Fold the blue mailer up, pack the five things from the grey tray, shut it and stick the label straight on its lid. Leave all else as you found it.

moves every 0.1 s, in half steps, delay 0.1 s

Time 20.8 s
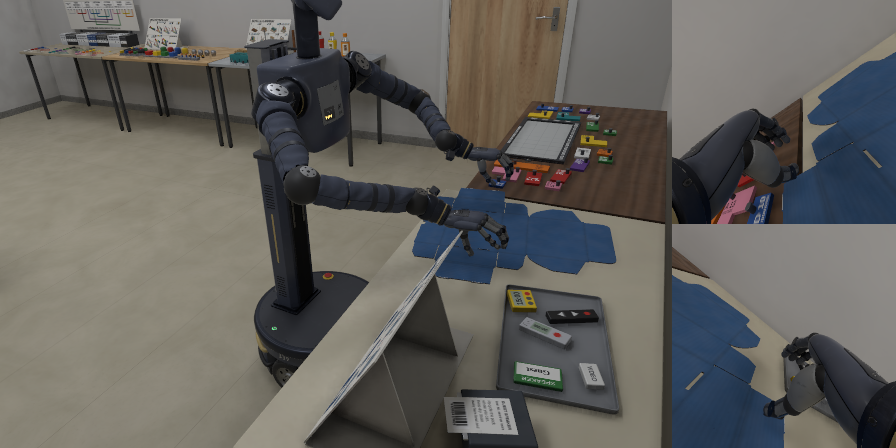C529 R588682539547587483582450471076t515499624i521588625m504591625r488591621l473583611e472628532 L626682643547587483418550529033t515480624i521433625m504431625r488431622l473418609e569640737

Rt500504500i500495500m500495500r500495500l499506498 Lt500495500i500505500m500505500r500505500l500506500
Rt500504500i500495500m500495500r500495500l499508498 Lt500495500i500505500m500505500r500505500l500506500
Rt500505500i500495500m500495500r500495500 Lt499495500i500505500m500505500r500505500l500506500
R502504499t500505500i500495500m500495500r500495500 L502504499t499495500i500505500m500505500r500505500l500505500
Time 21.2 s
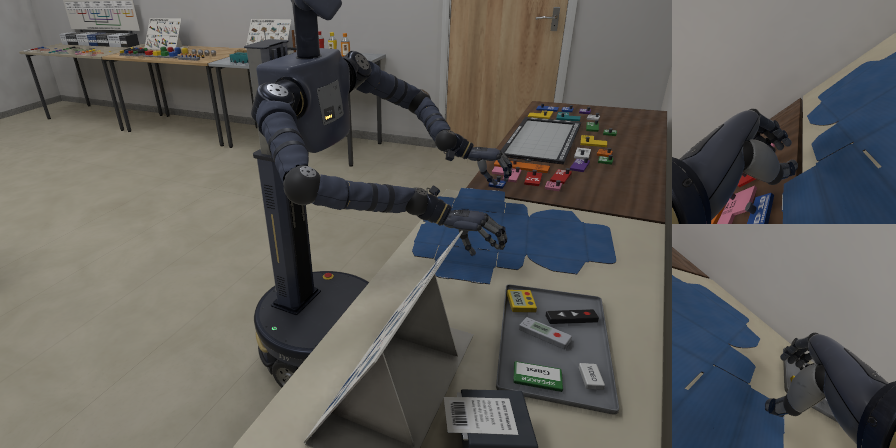C529 R588682539547587483582450471064t515504624i521582625m504585625r488585621l473585610e472628532 L625682643547587483418550529021t516474625i521439625m504437625r488437622l472426609e569640737

R519524493t500505500i500495500m500495500r500495500 L519524493t500495500i500505500m500505500r500505500l500505500
R535548488t500505500i500495500m500495500r500495500 L537548488t500495500i500506500m500505500r500505500l500505500
R544560484t500505500i500495500m500495500r500495500e543532532 L546560485t500495500i500506500m500505500r500505500l500505500
R543558484t500505500i500495500m500495500r500495500e544532534 L542558485t500495500m500505500r500505500l500505500
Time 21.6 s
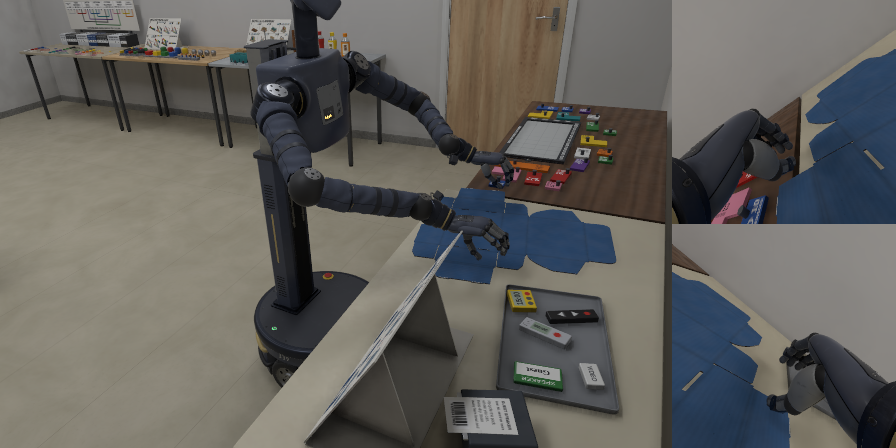C529 R592687538547587484582450471052t515510624i521575625m504578625r488579622l472590609e476631535 L629687641547587483418550529009t515468625i521445626m504443625r488444622l472432609e569642734

R526540491t500505500i500495500m500495500r500495500e527526527 L524542490t500495500m500505500r500504500l500505500
R505530497t500504500i500495500m500495500r500495500e510522516 L507526498t500495500l500505500
R499536498t500502500i500495500m500495500r500495500e502524513 L500522500t500495500l500505500
R499540498t500501501i500495500m500495500r500495500e500524513 L501522498t500494500l500505500
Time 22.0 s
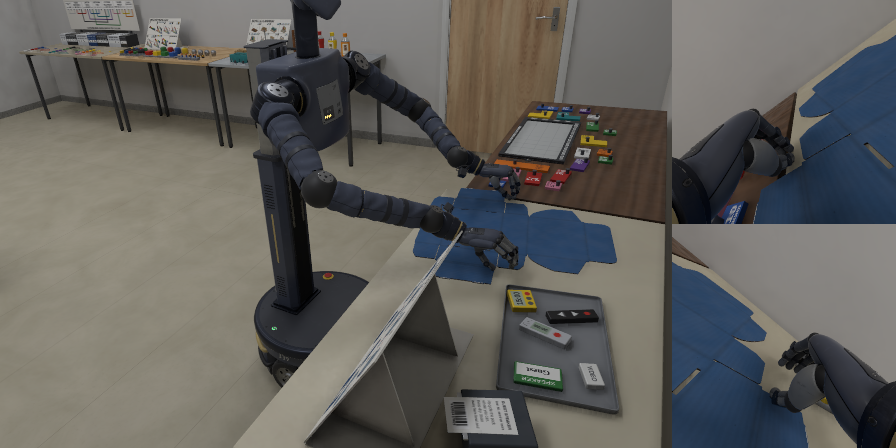C529 R598694536547587484582450471034t515521624i521569625m504572625r488572622l472590609e482635539 L635696639547587483418550529000t515462625i521449626m504449626r488449622l472439609e569646729

R491534502t500498502i500495500m500495500r500495500 L491518502t501493498i500505498m500502499l501507500
R477528506t500495503i500495500m500495500r500495500 L479516506t502486494i499511496m500505498
R456522514500504500500t500493503i500495500m500495500r500495500 L466512511499502502500t503481490i498516493m500507496
R434518524500506500500t499491504i501495500m500495500r500495500 L456508514501506502500t504477487i498520491m501509495l500501500
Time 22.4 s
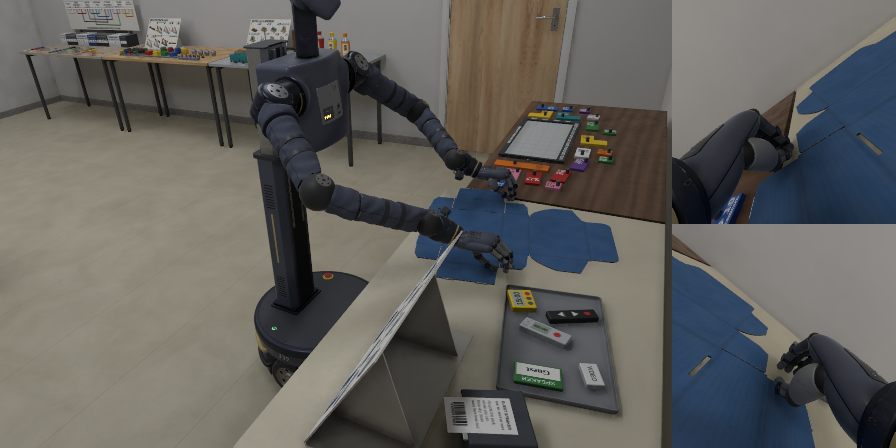C529 R595697537547587483582450471008t516540620i520562625m504565625r488565622l472590609e477638539 L632698640547586483419551529000t515452622i521446627m504449626r488449622l473447609e567647732

R420512528500508500500t499489505i501495500m500495500r500495500e438510484 L451506517502508501500t504478488i499523490m501510495r500504500l500504500e491490531
R416512529499510502500t498490505i500495500m500495500r500495500e438504484 L451506517500510500500t504483491i500520492m501509496
R414512529499510502500t498491504i500495500m500495500r500495500e437506487 L454506515499510502500t503488495i500516494m500507497
R411512532499510502500t498492504i500495500m500495500r500495500e436508491 L451506517501510502500t502494498i499512496m500505498
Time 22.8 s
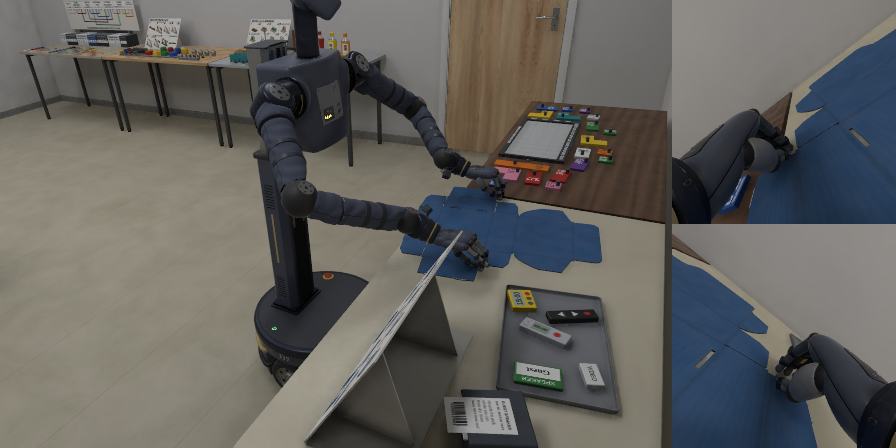C529 R581698542547586481579449466000t517543621i521557626m504559625r488560622l472590609e467639536 L623698643547586480421551533000t514452622i521448626m504450626r488452622l472450609e565646737

R411512532501510502500t498492504i500494500m500495500r500495500e442504493 L449506516501510502500t501499499i497508497m500504498
R416510531501510502500t499492504m500495500r500495500 L452508515501510502500t501500500i498508497m500503499
R427512526499508502500t499493504m500496500r500496500 L457508512501510502500t501500500i498504498m500500499r500496500l500496500
R441512522499506502500t499494503 L464508508501508502500t502496499i499506498m500501499
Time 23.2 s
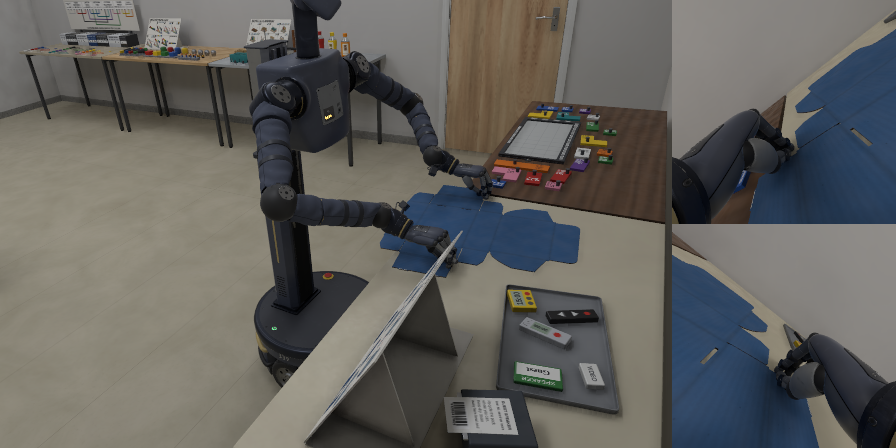C529 R561698549545586477576449460000t516546621i522555627m504553626r488553622l472590609e452641534 L612698647545586476423551540000t514454622i522449626m504451626r488453622l473451609e562643745

R463512512501504504500t499495503 L479510506t502495499
R484510504t499495502 Lt502493498i499508497m501503498
Rt499496502 Lt502493497
Rt499497501i499490497m500497499r500496500 Lt502494498
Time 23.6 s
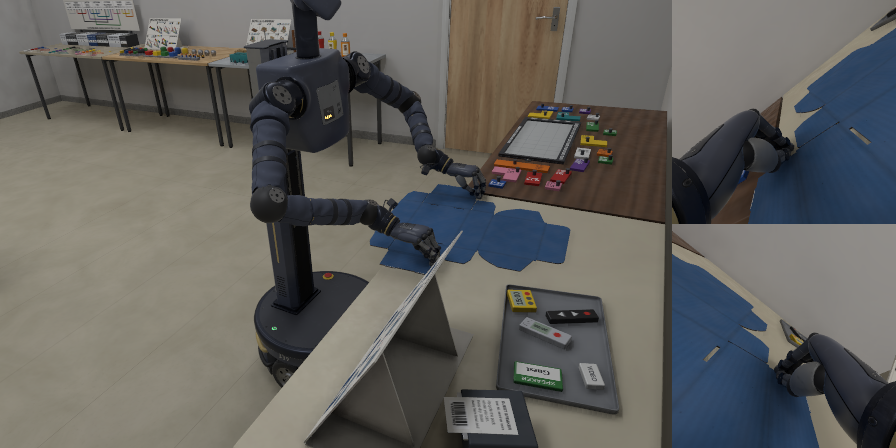C529 R555698551544586475575449458000t516548622i522556627m504552626r488551622l472590609e450641534 L609698647544586475424550542000t514453622i522448626m504450625r488449622l473447609e562642746

Rt500498500i499489496m500496498 Lt501501500i499505498m500502499
R494512500 Lt501503501i499503499m499501500
R486512504 Lt501503500i500503499
R474510509i498491497
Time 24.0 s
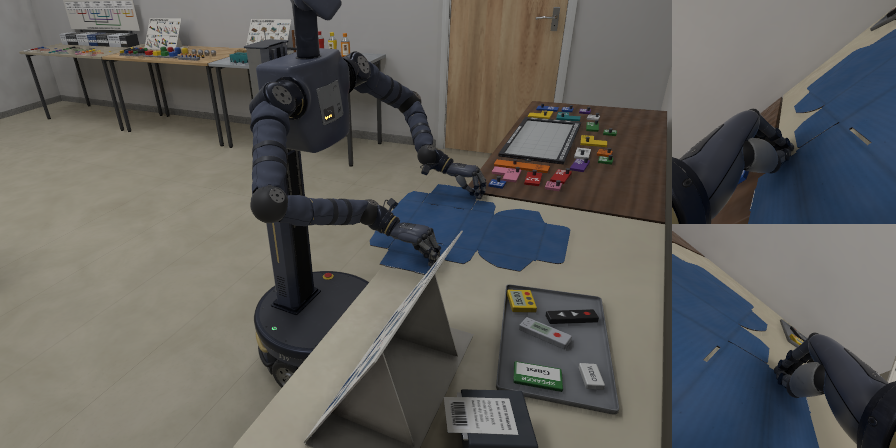C529 R555698551544586475575449458000t516547621i522554626m504552626r488548622l472590609e449641534 L609698647544586475424550542000t514454622i522448626m504449626r488449622l473447609e562642746

R471510512m500496498 L496508501t502492496i500509497m501504498
R471510512 Lt502487494i499511496m501505497
R481510509 Lt502489495i498511495m501507497r500504500l500504500
Re501496498 Lt501495498i498507497m500505498
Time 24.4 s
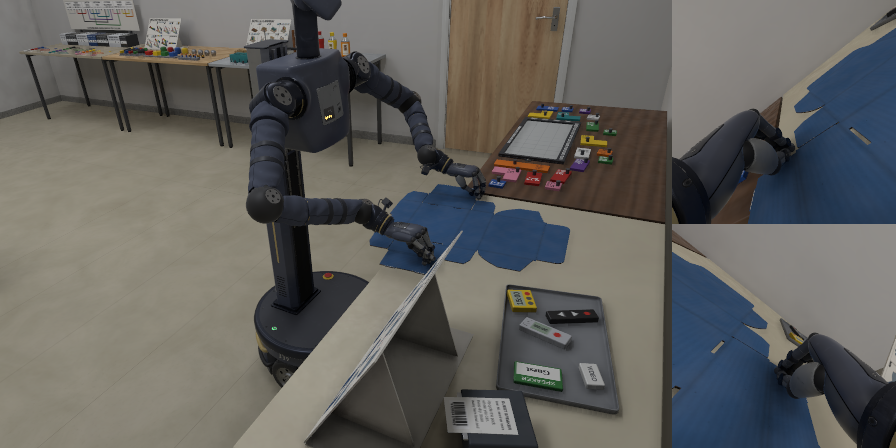C529 R550698554544586475575449458000t515547621i521554627m504552626r488547622l472590609e446641534 L608698647544586476424550542000t514454621i524451625m504450625r488449622l473447609e562643746

Lt501499500i498504498m500504499
R496510501
R498508499
R516492490 Lt502498500
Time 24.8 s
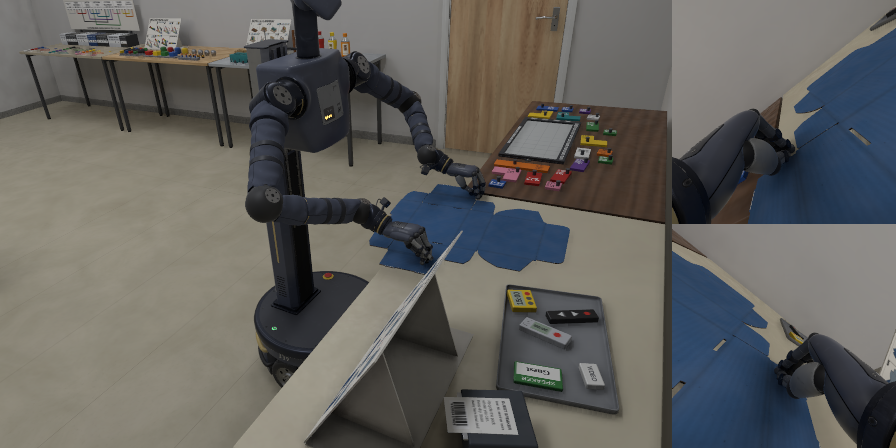C529 R550698554544586475575449458000t515547621i521554627m503552626r488547622l472590609e447640534 L608698647544586475424550542000t513455622i523452625m503451626r488453622l472451609e562642746

R537478480 Li498505498
R557478471t501502500i499493497r500504500
R559490472t501504499
R539506482t501505498i499493497 Li499504498r500498500l500497500
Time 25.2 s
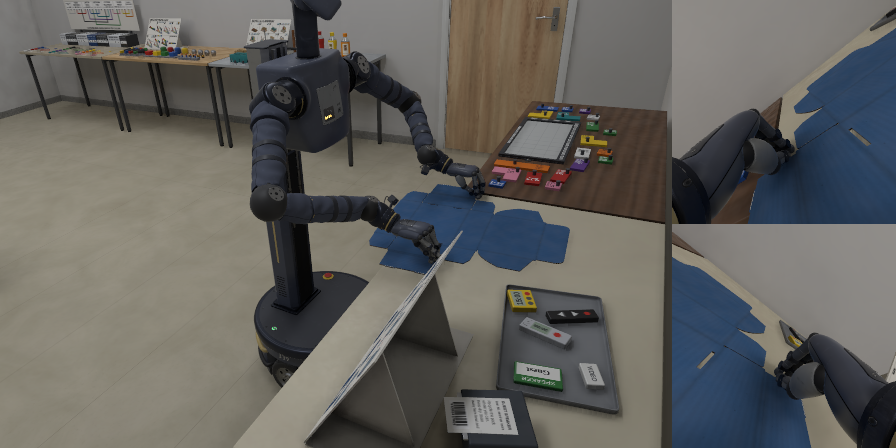C529 R559695549543587476576450458000t515544622i521552626m504550625r488549622l472590609e453640534 L608698647544586475424550542000t513454622i522451625m503451626r488453622l472451609e562642746

R514518494t501506498i500492497m501498499e513504504 Li499505498r500501500l500501500
R502524501t501506498i500491497e507506504 Lr500501500l500501500
R500520500t502507498i499490497m500497499e503508505 Lt503497500i499503499m501501498r500497500l500497500
R490514505t501499500i499494498m500499499e493506502 Li499505498m501503498r500500499l500498500
